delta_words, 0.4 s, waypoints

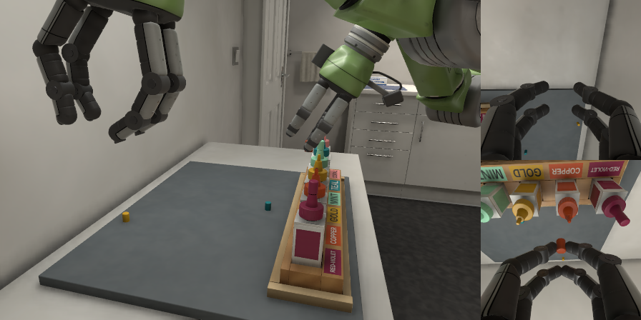R 103 132 546, -48 87 13, -27 -1 -96, 8, tips 18 -11 146, 18 13 146, -18 7 144, -18 -6 144. L -120 58 307, -25 97 -2, -95 -24 20, 33, tips 18 24 147, 18 -24 147, -18 -24 146, -18 24 147. Base. Camera 355, 0 31 95, 100 -2 0

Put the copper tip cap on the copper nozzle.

R right 11 down 17 near 17 ccw 1 close 8t500509496i500487495m500495498r500505498 L right 0 open 1i500499500m500500500r500500500 B500500500
